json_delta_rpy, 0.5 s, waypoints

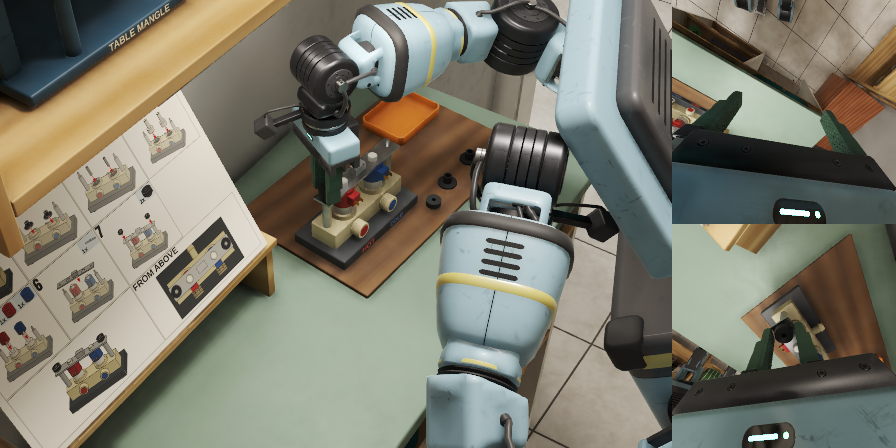R 609 -147 140, 0 0 -100, 70 -72 0, 30. L 331 155 301, 0 0 -100, 0 100 0, 110. Base. Camera 320 846 1110, 19 -68 -71, -97 -26 -1

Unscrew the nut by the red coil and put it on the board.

{"right": {"position": {"x": -0.3, "y": -0.2, "z": 0.6}, "rotation": {"roll": 0.0, "pitch": 0.0, "yaw": 10.0}, "grip": 0.17}, "left": {"position": {"x": 0.0, "y": -0.1, "z": 0.0}}, "base": {"forward": -0.1, "left": -0.2, "turn_left": 0.0}}
